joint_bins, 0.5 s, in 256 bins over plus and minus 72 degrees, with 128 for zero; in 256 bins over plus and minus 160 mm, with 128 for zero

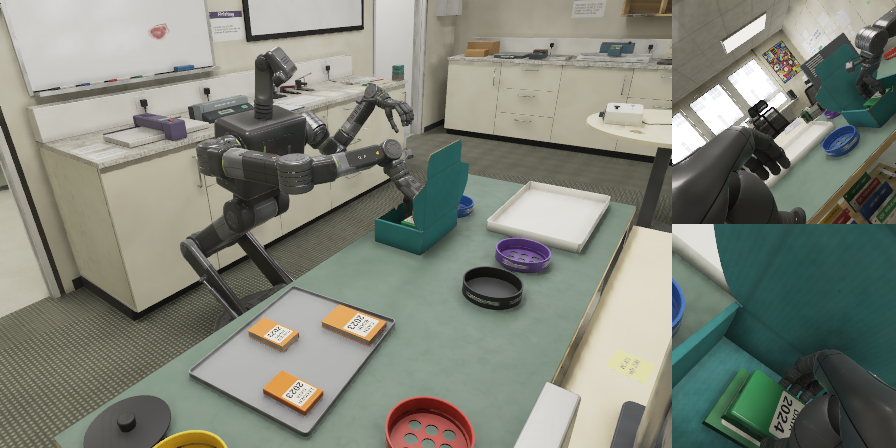R joints 101 0 -89 72 55 -80 75, 606 99 54, 0 0 -100, 100 0 0, 53, tips 15 12 125, 21 80 125, 4 80 125, -13 80 121, -27 77 109. L joints -22 49 92 109 113 -88 -31, 272 534 205, 54 -20 -82, -77 28 -57, 45, tips 15 -17 124, 21 -77 125, 4 -77 125, -12 -78 122, -28 -80 109. Torso joints 170. Base. Camera 1223 -1036 654, -58 69 -43, 78 63 -3

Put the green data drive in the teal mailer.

128 128 128 128 128 128 128 172 128 106 130 128 143 129 128 140 129 127 136 128 128 135 128 128 128 128 128 128 128 128 119 128 128 128 128 128 128 128 128 128 128 128 128 128 128 128 128 128 128 128
